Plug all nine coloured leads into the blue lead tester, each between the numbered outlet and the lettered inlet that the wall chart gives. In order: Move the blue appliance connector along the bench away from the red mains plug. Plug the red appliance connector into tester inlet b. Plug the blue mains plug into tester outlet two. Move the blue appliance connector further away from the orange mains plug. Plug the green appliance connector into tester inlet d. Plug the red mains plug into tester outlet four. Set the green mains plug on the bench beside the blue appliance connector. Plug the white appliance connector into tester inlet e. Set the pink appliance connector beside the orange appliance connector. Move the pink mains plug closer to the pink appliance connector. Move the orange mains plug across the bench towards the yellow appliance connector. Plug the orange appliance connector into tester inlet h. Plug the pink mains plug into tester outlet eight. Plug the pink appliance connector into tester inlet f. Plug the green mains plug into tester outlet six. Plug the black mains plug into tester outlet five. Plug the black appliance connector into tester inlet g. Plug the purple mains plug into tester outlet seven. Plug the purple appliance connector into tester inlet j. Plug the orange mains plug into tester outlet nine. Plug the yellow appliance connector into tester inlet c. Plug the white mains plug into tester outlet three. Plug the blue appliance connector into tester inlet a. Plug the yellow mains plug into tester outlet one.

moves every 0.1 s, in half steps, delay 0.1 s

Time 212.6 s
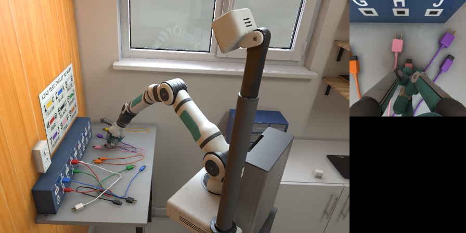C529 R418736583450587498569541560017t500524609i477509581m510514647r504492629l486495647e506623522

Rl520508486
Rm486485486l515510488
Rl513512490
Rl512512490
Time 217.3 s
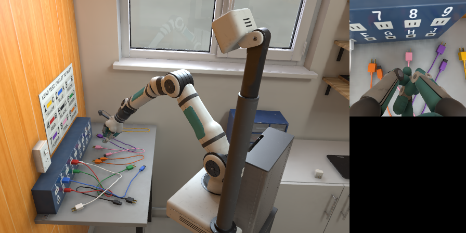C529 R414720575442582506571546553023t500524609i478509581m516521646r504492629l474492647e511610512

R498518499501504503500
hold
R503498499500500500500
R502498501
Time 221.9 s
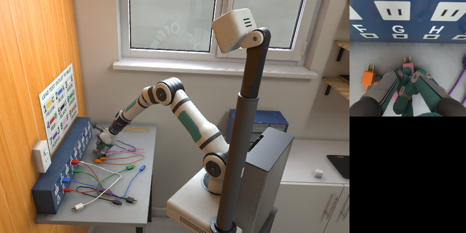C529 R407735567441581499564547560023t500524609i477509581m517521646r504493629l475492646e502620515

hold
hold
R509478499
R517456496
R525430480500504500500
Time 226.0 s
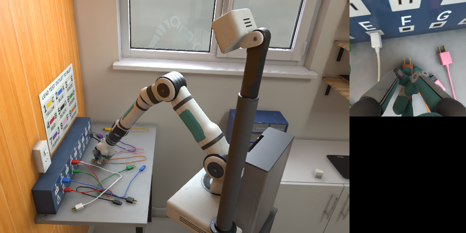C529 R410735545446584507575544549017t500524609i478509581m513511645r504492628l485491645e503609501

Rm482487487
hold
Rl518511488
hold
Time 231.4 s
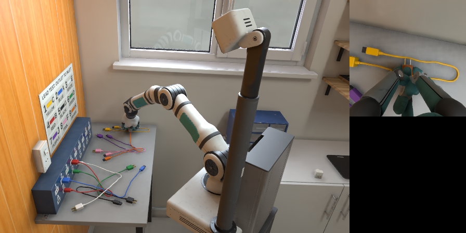C529 R442736627489589545572538442018t500524608i477509582m513514644r504493629l482490644e506632529

Rm507510501l490498501
R503498499m503505502l496501502
Rm500502503l499502502
Rm498499502l500503502
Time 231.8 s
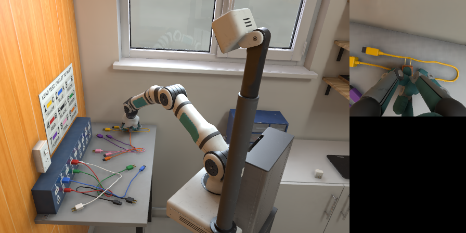C529 R442736627489588545572539442026t500524609i477509581m519524645r504492628l473488645e506632529

hold
hold
R503482493m499500500
R504460484502498501500
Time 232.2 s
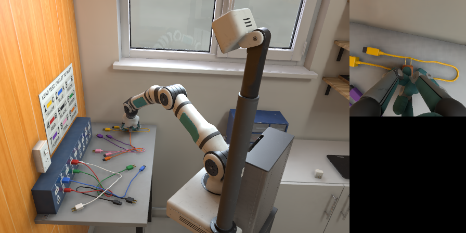C529 R442735627489589545572539442025t500524609i478509581m517523646r504492628l473489647e506632528

R499434470509490499500
R498420454517480496500
R494416444523472496500
R492420439526466499500
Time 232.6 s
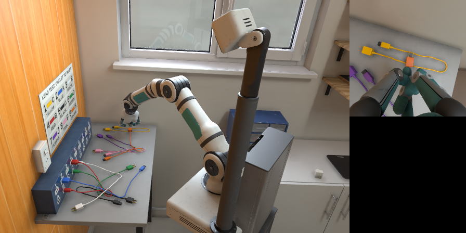C529 R442721620485584552578542454025t500524609i478509581m517523646r504492628l472491647e509620522

R493430431525462501500
R490440421523456500500
R488456410519450501500
R487472407514448503500
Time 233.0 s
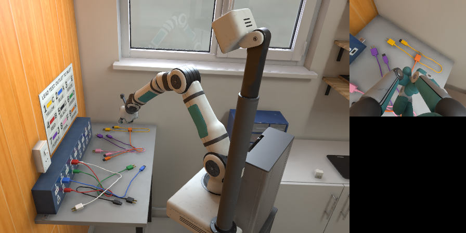C529 R438706604467573559587548489025t500524610i477509581m517523646r504492628l472491647e516603508

R493486431507462503500
R497498463502478501500
R497502480502486501500
R499502480500488500500
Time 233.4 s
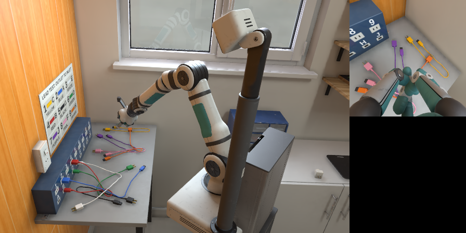C529 R436703590452570553586549514025t500524608i478509581m517523646r504492629l472491647e522596501

R502500477500488500500
R500500477497488501500
R500500478497488501500
R499500480498488499500
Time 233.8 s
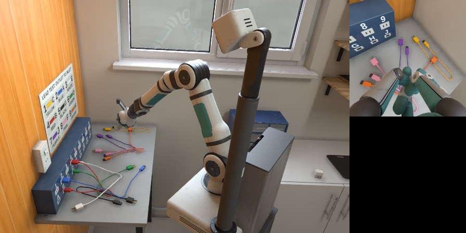C529 R435703586447569548584549522025t500524610i477509581m517523646r504492628l472491647e524595499

R500500478498488499500
R497500469498482499500
R490506438496464499500
R485516411495448496500
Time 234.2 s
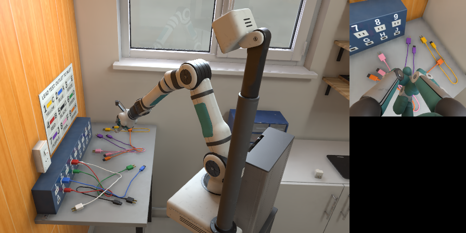C529 R433703579441570540581549533025t500524608i478509581m517523646r504492629l472491647e525594498

R486528402490444492500
R484540408487446490500
R484560425484452485500
R482570446484460485500
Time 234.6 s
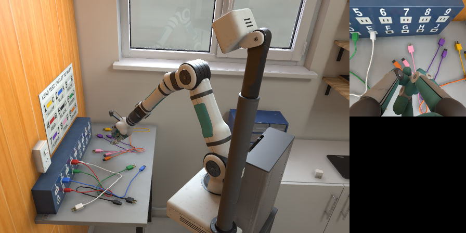C529 R429711558436576509565548559025t500524609i477509581m517523646r504492628l472491647e524594498

R486562471489474489500
R493542491494486493500
R499518497
hold
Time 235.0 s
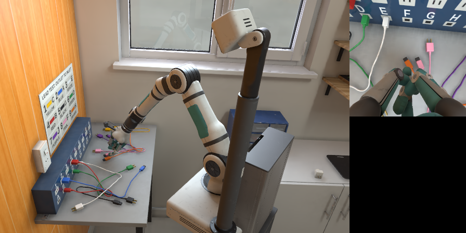C529 R426724552442581493558547566025t500524608i478509581m517523646r504492629l472491647e516602505

hold
hold
hold
R501498503
hold
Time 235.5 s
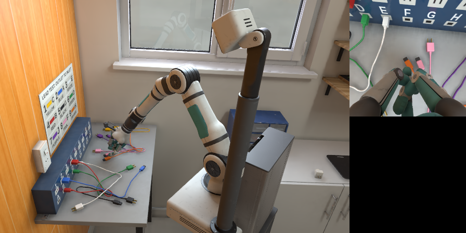C529 R426724552442581493558548566025t500524609i477509581m517523646r504492628l472491647e516602505

hold
Rm497497500l503501500
Rm495493500l508503500
hold
Rm497496500
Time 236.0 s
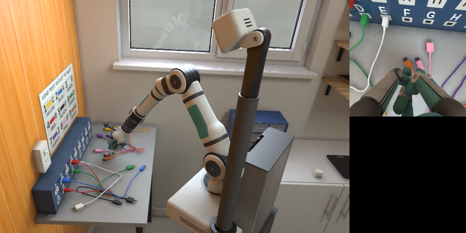C529 R426724552442581493558548566022t500524608i478509581m515521647r504492629l475492647e516602505

hold
hold
hold
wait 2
R498506499500492500500
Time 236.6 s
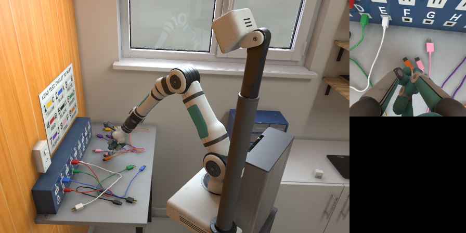C529 R426724552442581493558548566019t500524610i477509581m512517646r504492628l480493647e516602505

R494514500500482500500
R489516500500472500500
R490514498500464500500
R492512499499460502500
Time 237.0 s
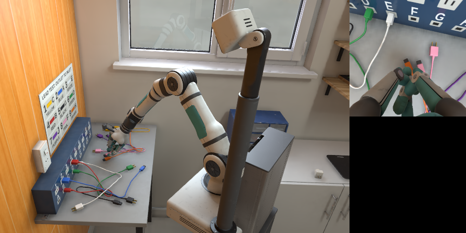C529 R424727552444581484547547575019t500524608i478509581m512517646r504492629l480493647e513606509

R494512500499460502500
R494514500500460500500
R492518499500462500500
R491522496499474502500
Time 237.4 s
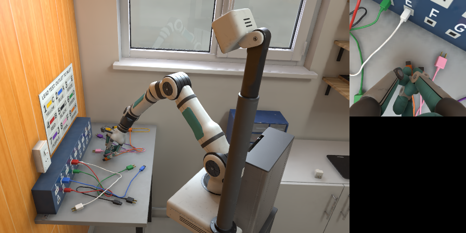C529 R422730551452581467522547585019t500524610i477509581m512517646r504492628l480493647e509613515

R491524495499488502500
R496518494
R500512496
R505504504
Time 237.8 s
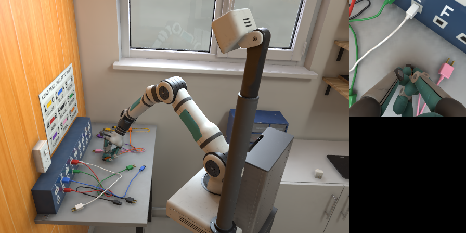C529 R420735550454581463514548587019t500524608i478509581m512516646r504492629l480493647e505619518

R511502511
R514500514m499503501
R515500512m498506502
R510500508m497508503
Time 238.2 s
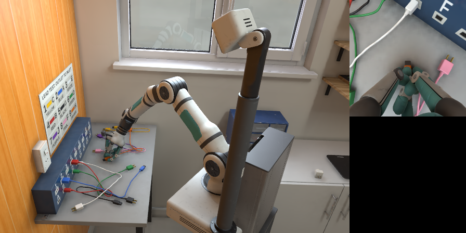C529 R422736552454581463514548587018t500524609i477509581m513514646r504492628l480493647e505620519

Rm496510503
Rm496512502
Rm496513502
Rm496514501
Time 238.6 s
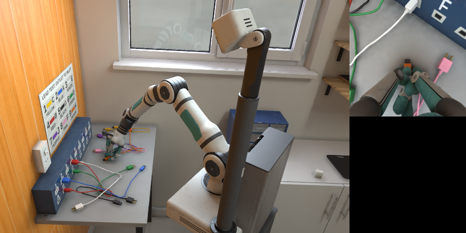C529 R423735553454581463514548587018t500524608i478509581m512516647r504492629l480493647e506620519

hold
Rm497514501
Rm499513502
Rm500512503
